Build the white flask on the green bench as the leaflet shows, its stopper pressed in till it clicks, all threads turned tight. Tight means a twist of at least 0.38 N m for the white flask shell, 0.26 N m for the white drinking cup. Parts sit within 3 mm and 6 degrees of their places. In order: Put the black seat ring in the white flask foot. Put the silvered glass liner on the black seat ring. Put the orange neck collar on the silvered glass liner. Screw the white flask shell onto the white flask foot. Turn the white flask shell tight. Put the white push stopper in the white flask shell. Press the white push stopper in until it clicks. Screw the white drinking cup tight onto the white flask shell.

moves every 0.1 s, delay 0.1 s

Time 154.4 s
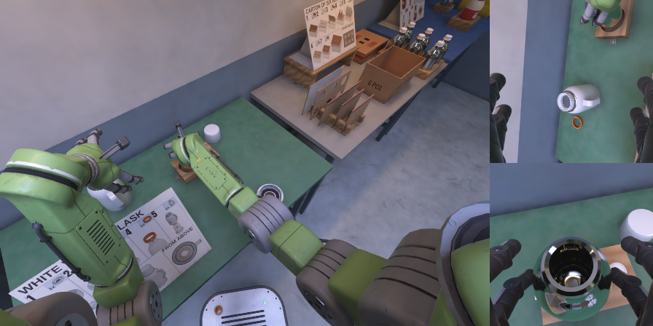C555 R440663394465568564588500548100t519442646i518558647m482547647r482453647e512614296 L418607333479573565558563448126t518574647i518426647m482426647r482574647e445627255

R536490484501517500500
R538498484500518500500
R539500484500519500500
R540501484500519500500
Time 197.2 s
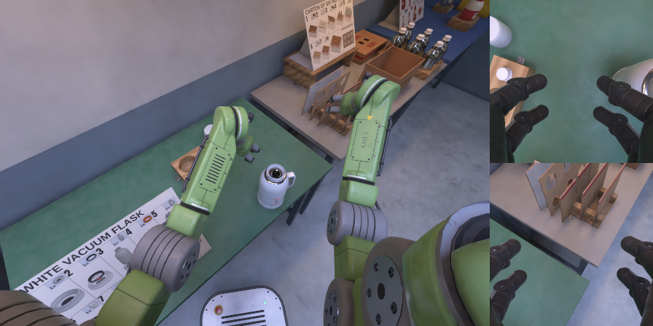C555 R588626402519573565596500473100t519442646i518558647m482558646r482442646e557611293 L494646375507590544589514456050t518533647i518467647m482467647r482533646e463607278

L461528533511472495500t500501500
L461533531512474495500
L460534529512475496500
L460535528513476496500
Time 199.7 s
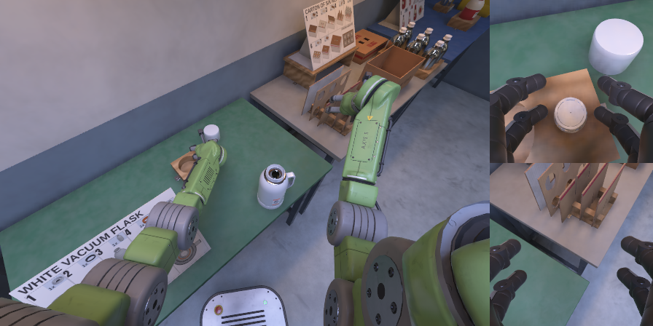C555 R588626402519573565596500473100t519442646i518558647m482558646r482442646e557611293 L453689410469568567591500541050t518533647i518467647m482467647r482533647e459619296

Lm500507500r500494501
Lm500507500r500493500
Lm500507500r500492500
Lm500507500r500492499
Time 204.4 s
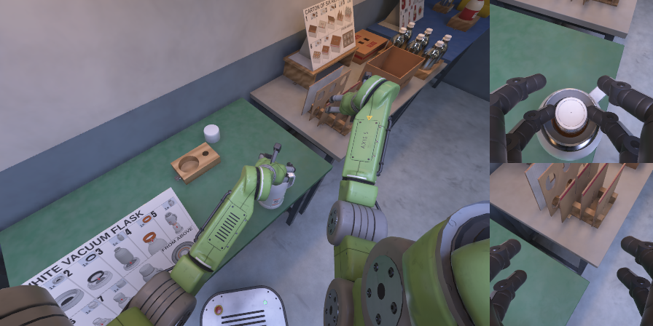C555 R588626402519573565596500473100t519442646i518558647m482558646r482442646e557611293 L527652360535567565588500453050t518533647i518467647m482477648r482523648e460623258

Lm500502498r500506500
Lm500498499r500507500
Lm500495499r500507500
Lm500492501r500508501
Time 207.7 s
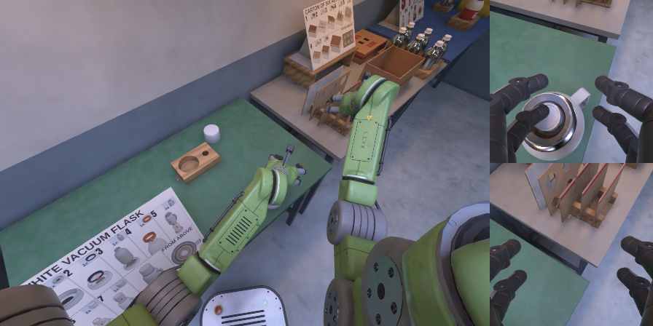C555 R588626403519573565596500473100t519442646i518558647m482558646r482442646e557611293 L534646357535567566587502451046t518531647i518469647m482468648r482532647e463621259

L500478499494509502500
L500485499495507502500
L500492499m500500499r500499500
L499497500499501500500
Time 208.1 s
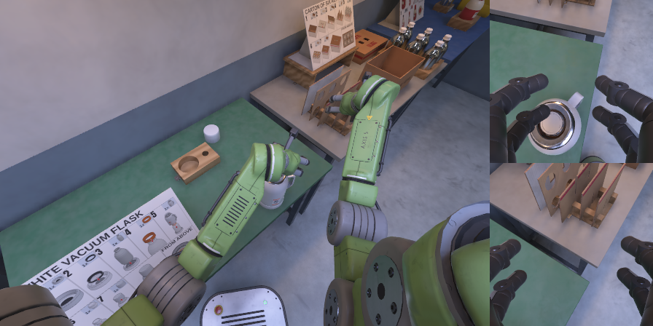C555 R588626402519573565596500473100t519442646i518558647m482558646r482442646e557611293 L535637357540573556581500441046t518531647i518469647m482469647r482532647e465616264

hold
hold
hold
B501498506
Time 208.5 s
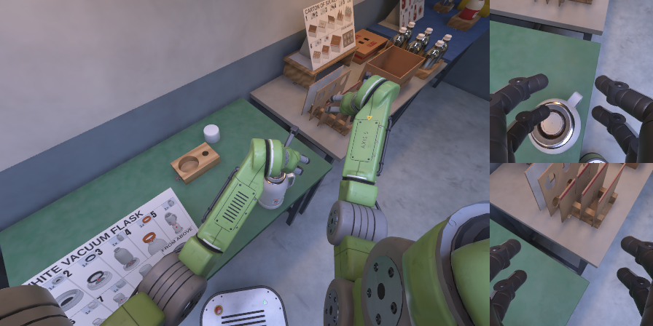C555 R588626402519573565596500473100t519442646i518558647m482558646r482442646e557611293 L535636358541573554580500440046t518531647i518469647m482469647r482531647e465615265

B504496516
B507493527
B510490537
B512487547
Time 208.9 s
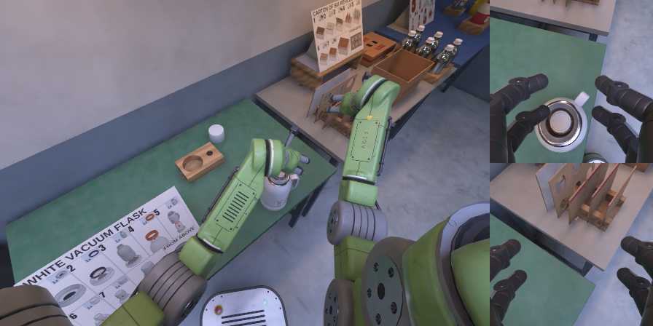C555 R588626403519573566596500473100t519442646i518558647m482558646r482442646e557611296 L535636358541573555580500440046t518531647i518469647m482469647r482531647e466615266

B514484556
B516483563
B518482570
B520480575
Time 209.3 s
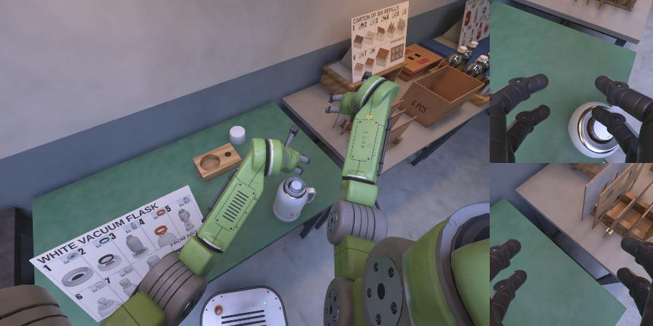C555 R588626403519573565596500473100t519442646i518558647m482558646r482442646e557611293 L535636358541573554580500440046t518531647i518469647m482469647r482531647e465615265

B520479577
B520480578
B521480578
B520480576
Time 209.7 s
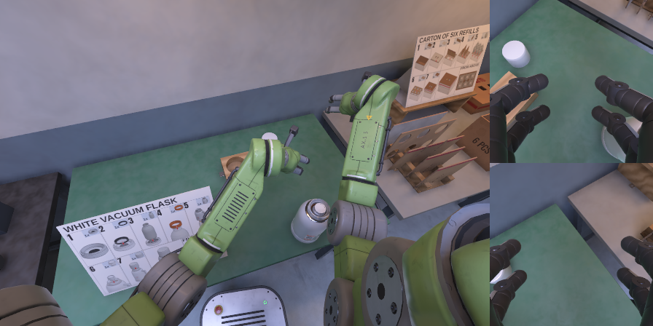C555 R588626402519573565596500473100t519442646i518558647m482558646r482442646e556611293 L535636358541573554580500440046t518531647i518469647m482469647r482531647e465615265

B519481573
B517482568
B516483561
B513486553
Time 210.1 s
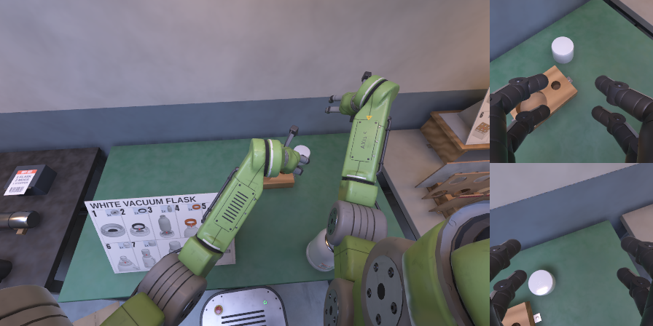C555 R588626402519573565596500473100t519442646i518558647m482558646r482442646e556611293 L535636357541573554580500440046t518531647i518469647m482469647r482531647e465615264

B511488544
B508491533
B506494523
B503497511
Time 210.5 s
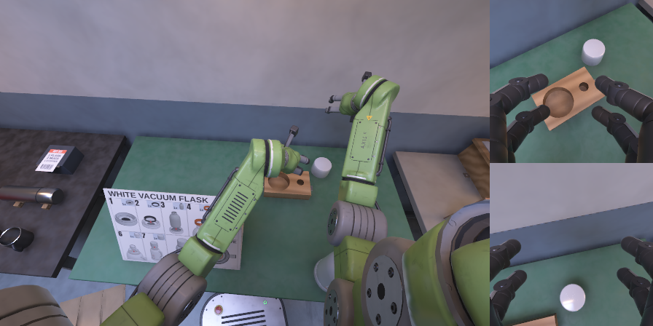C555 R588626402519573565596500473100t519442646i518558647m482558646r482442646e556611292 L535636357541573554580500440046t518531647i518469647m482469647r482531647e465615264

hold
hold
hold
hold
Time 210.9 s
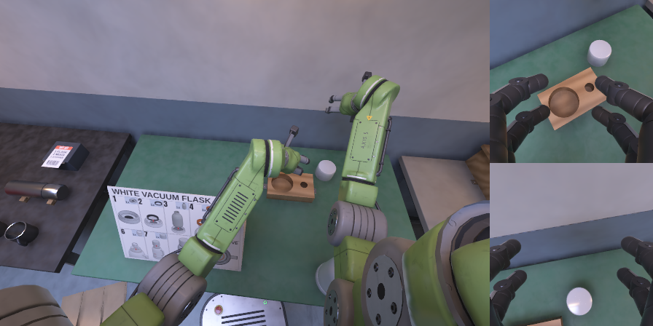C555 R588626402519573565596500473100t519442646i518558647m482558646r482442646e557611293 L535636357541573554580500440046t518531647i518469647m482469647r482531647e465615265

hold
hold
hold
hold
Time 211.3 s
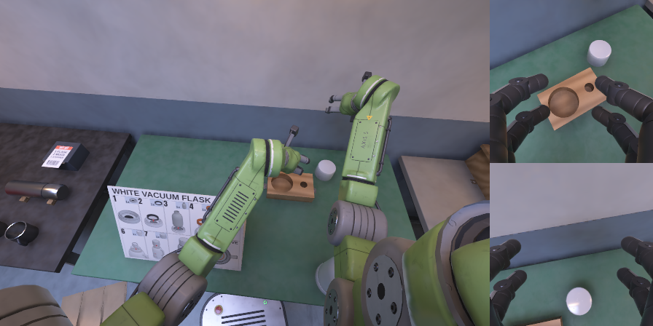C555 R588626402519573565596500473100t519442646i518558647m482558646r482442646e557611293 L535636358541573554580500440046t518531647i518469647m482469647r482531647e465615265

R499501498499500500500m500499500r500501500
R500512496496501502500t500504500i500495500m500495500r500506500
R500525493492502504500
R500536491488504506500t500504500m500495500r500506500
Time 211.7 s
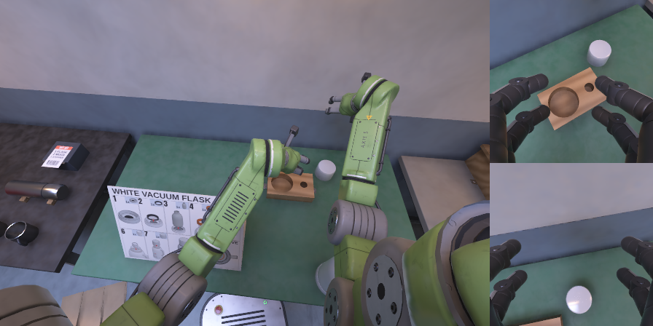C555 R588630402518577562596501472096t519444646i518556647m482556646r482445646e557611294 L535636358541573555580500440046t518531647i518469647m482469647r482531647e466615265

R500542490486505507500t500503500i500497500m500496500
R500544489485505507500
R500544488485504506500t500501500i500499500m500499500
R500543488485504506500t500504501i500490501m500490501r500510501
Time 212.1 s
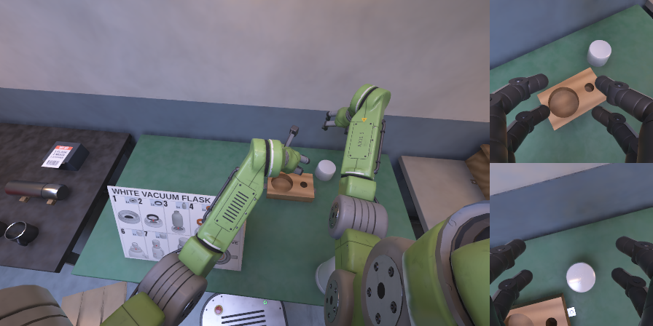C555 R588647397514588546594503466089t519447646i518552647m482551646r482449646e558610297 L535636358541573554580500440046t518531647i518469647m482469647r482531647e465615265

R500542488485505506500t500501500i500499500m500500501r500500501
R500541489485505506500t500501500m500501500r500499500
R500540490485505506500
R500537491485505505500
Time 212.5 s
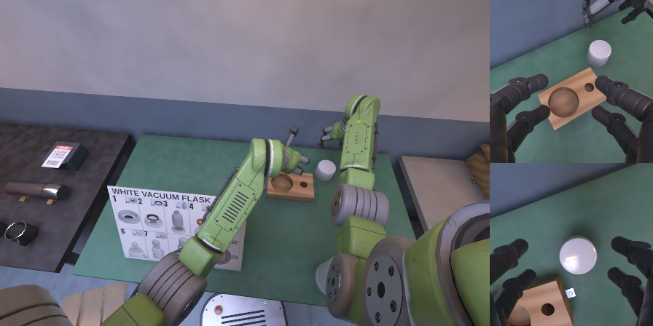C555 R589666392507597524591503459084t519449646i518549647m482549647r482451647e561609304 L535636358541573555580500440046t518531647i518469647m482469647r482531647e465615265

R499533491487504505500r500499500
R499525492490503504500
R499517494493502502500
R499507496496501501500
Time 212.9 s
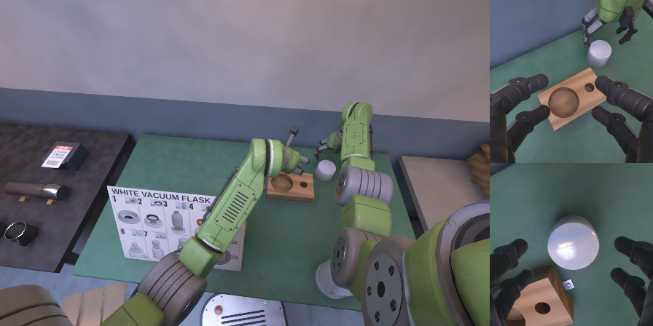C555 R589682388500600503588501453086t519449646i518551647m482551647r482449647e565606313 L535636357541573554580500440046t518531647i518469647m482469647r482531647e465615264

R499501497499500500500
hold
hold
hold
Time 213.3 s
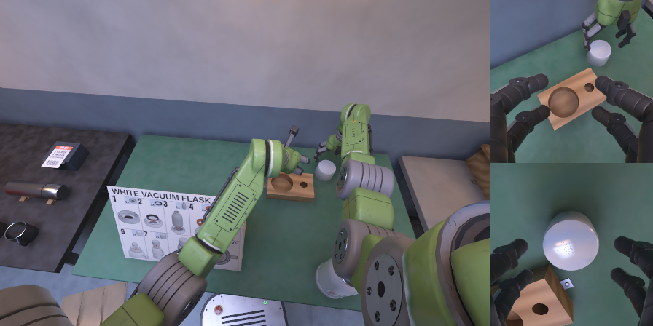C555 R589684387500600500588500452086t519449646i518551647m482551647r482449647e565605315 L535636357541573554580500440046t518531647i518469647m482469647r482531647e465615265

hold
R499499500
hold
hold
hold
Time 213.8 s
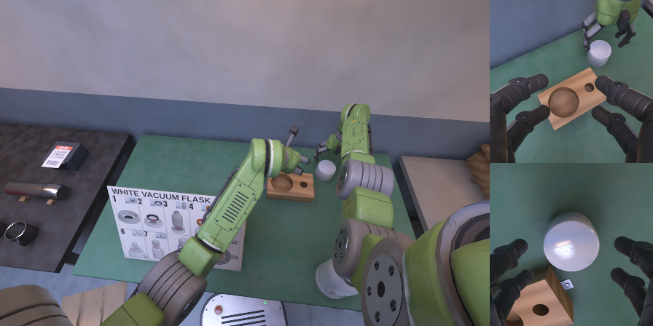C555 R589684388500600500588500452086t519449646i518551647m482551647r482449647e565605316 L535636357541573554580500440046t518531647i518469647m482469647r482531647e465615265

R499508498t500502500i500498500m500498500r500501500
R499519498t500508500i500489500m500489500r500511500
R499524498t500502500i500498500m500498500r500502500
R499523499t500506500i500492500m500491500r500509500
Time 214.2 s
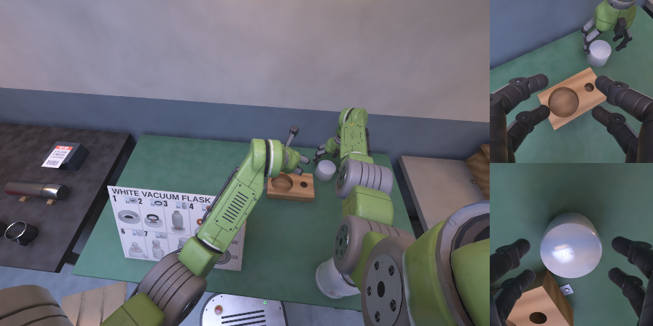C555 R589690388500600500588500452076t519454646i518546647m482546647r482454647e566606317 L535636357541573555580500440046t518531647i518469647m482469647r482531647e465615265

R500519499t500498500i500503500m500503500r500497500
R500514499
R499506499
hold
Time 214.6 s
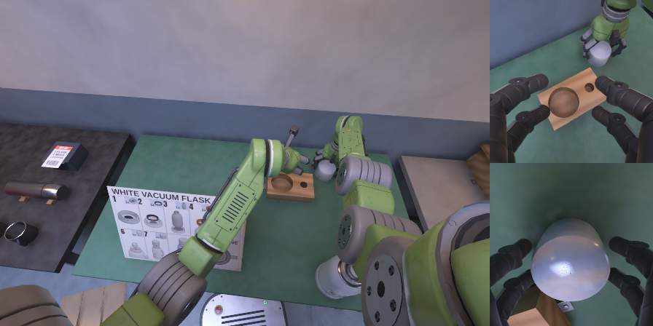C555 R589698388500600500588500452078t519453646i518547647m482547647r482453647e566606319 L535636357541573554580500440046t518531647i518469647m482469647r482531647e465615264

R499498498
Ri500501500
Rt500504500i500497500m500497500r500502500
Rt500509500i500492500m500492500r500508500
